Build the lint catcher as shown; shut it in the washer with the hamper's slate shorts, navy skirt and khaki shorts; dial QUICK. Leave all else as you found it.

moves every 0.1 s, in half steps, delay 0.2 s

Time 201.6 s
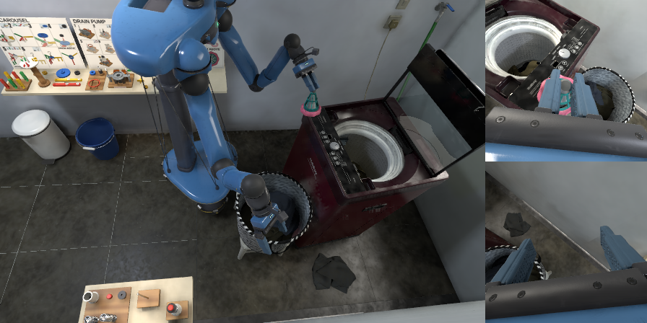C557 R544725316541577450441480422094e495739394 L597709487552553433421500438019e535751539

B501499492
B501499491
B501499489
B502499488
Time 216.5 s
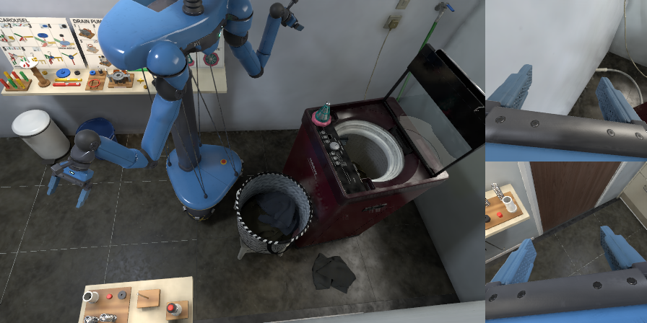C557 R357726348459566437409474532094e408757412 L591713625564554555553522418093e533755570

B483459460
B483458459
B483459459
B483460461
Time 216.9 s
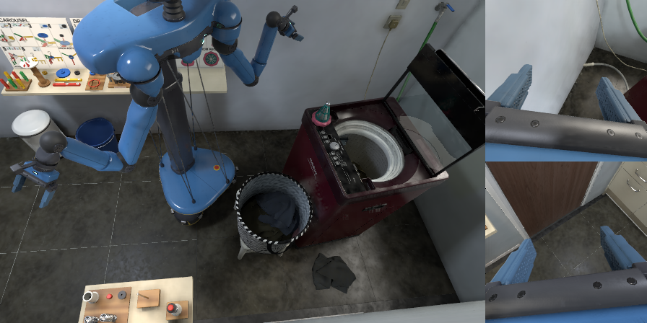C557 R324727349452567443413474542094e383757408 L588712598570553548544522413093e525755551

B485464464
B488469469
B490475475
B493482483
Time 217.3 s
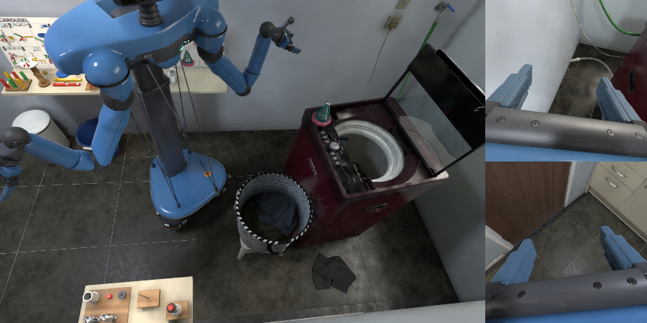C557 R291727355446567449419474552094e357756407 L582712571575553540533522408093e515755532

B497491491
B501496494
B507495488
B515489475
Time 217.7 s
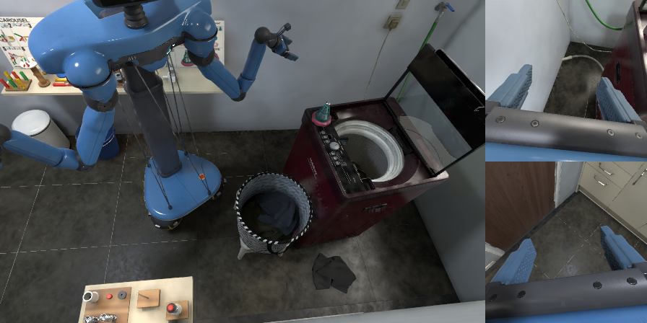C557 R275727360444567452422475557094e344756407 L579712559577553535528522406093e509755523

B522482461
B527476450
B532471441
B536468434
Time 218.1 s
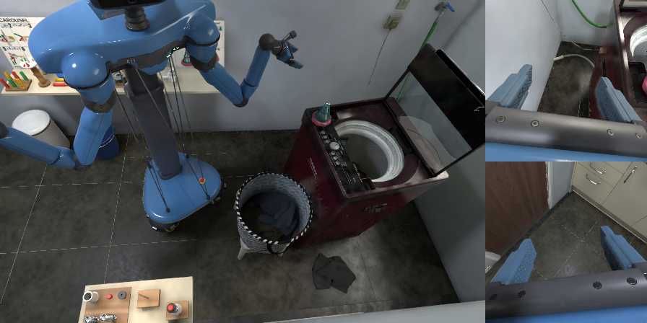C557 R270726364440566455425475561094e339757405 L585713546579554530522521405093e513755509

B538467429
B538466427
B537466428
B535468432
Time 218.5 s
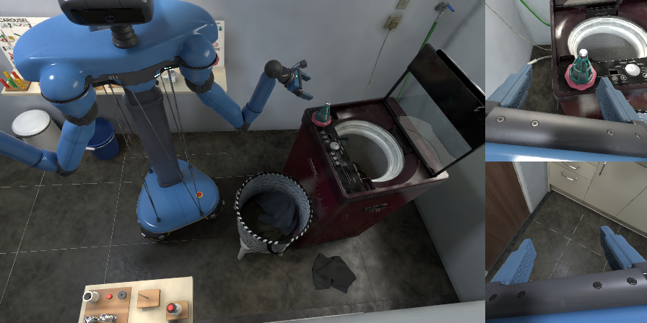C557 R246727374432567469440474576094e325757401 L592712483584553513501522402093e515755468

B532472439
B528475447
L502500506500500500500 B522481459
L504502505 B516487471
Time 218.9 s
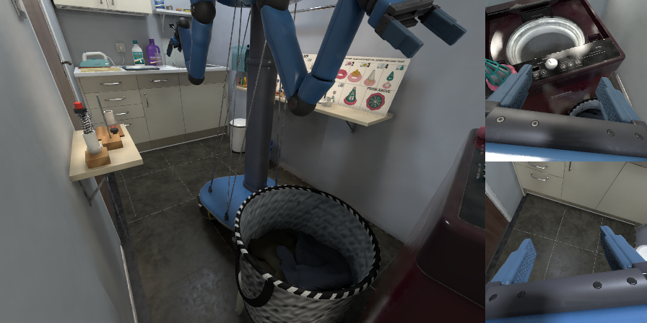C529 R379512656451567556555474580094e428541589 L585497357537553424407522470093e548540427

B509494484
hold
B504503500
B509505500
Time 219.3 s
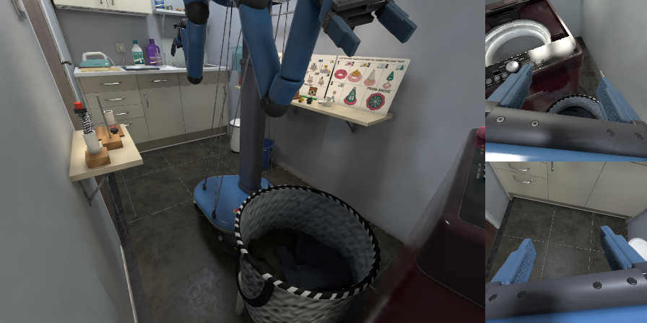C529 R382512667456567560562474574094e425541596 L559497350530553421405522479093e529540423

B515508499
B520510499
B525512499
B529513498
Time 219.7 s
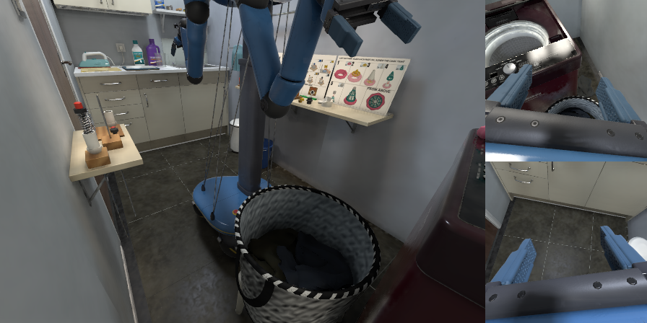C529 R382511664456567560562475574094e424541592 L559497347529553421405522479093e527540419

B532516497
B535518497
B538519497
B541520497
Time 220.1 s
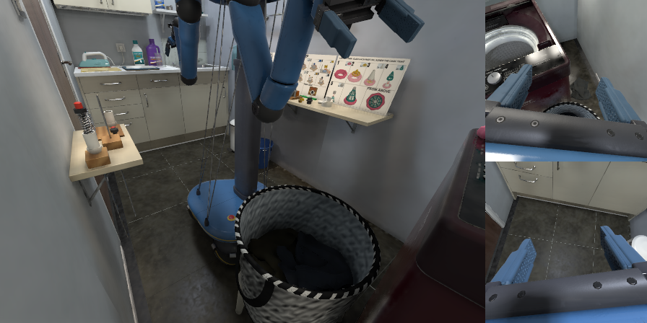C529 R377512654456567560563474574094e417541580 L551497336529553421405522480093e520540406

B543521497
B545522496
B546522496
B545522496
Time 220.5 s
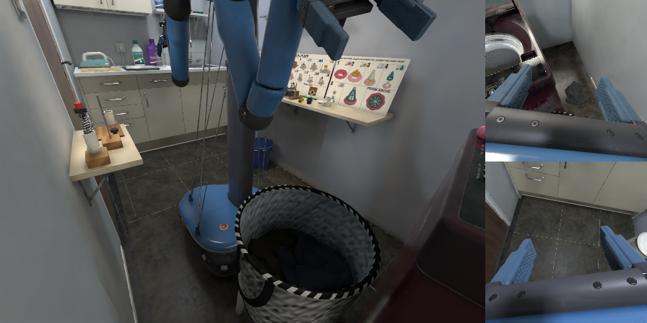C529 R368511635457567561563474573094e409541563 L539497315528553420404522481093e509540388

B545522497
B544522497
B542521496
B540520496
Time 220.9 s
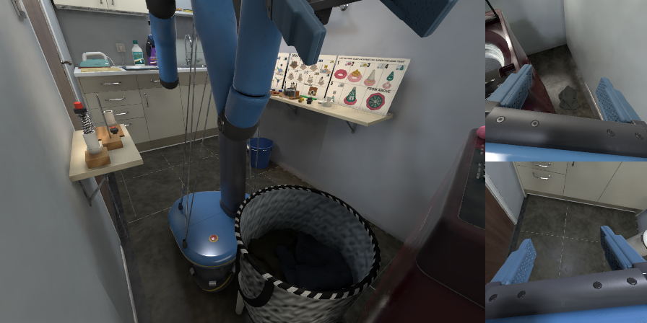C529 R358511617458567561564474572094e398541544 L526497295527553420404522482093e497540368

L502498502 B538519497
B535517498
B531515497
B527513497
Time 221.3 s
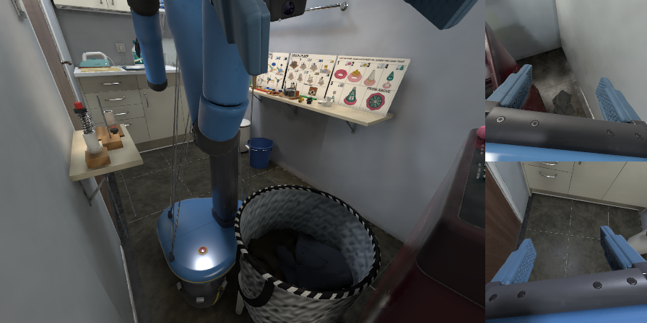C529 R350511600458567562565474571094e389541527 L514497276527553420404522483093e486540350

B523511498
B519509499
B514507499
B508505499
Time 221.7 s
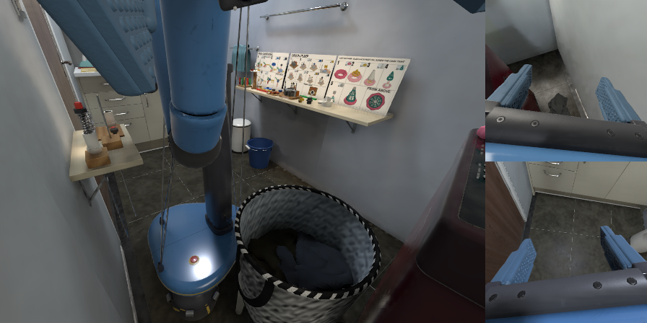C529 R344511589459567562566474571094e383541516 L505497264526553420404522483093e478540338

B503502500
hold
hold
hold
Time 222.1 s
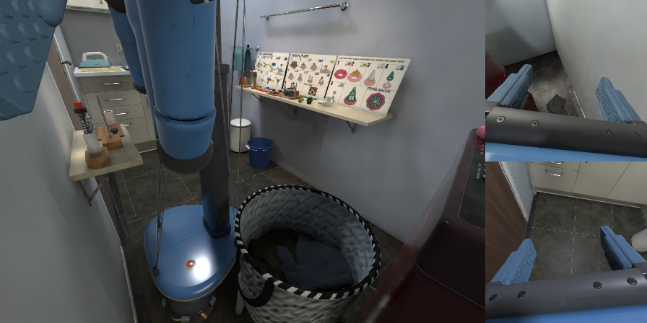C529 R342511585459567562566474571094e381541512 L502497259526553419404522484093e476540334

hold
hold
hold
hold
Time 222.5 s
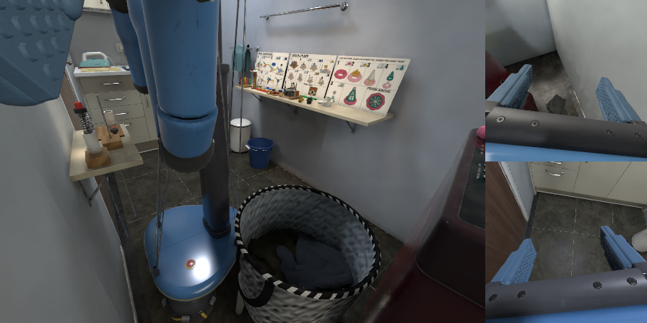C529 R342512586459567562566474571094e381541512 L503497260526553419404522484093e476540334

hold
B498500497
B493501490
B489502485
